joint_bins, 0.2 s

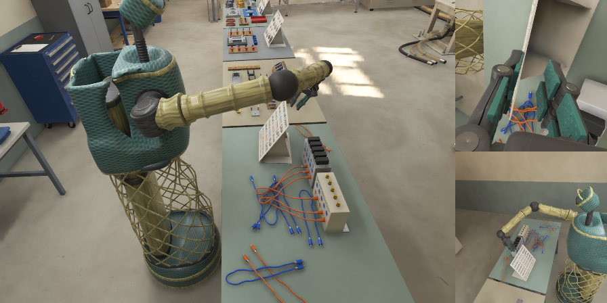R joints 104 9 64 69 -41 -86 -27, 772 117 317, -47 12 -88, 85 -22 -48, 28. Torso joints 831. Base. Camera 307 -1196 1141, 4 76 -65, 99 -10 -5

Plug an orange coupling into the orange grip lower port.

127 123 129 122 130 122 122 63 128 128 128 128
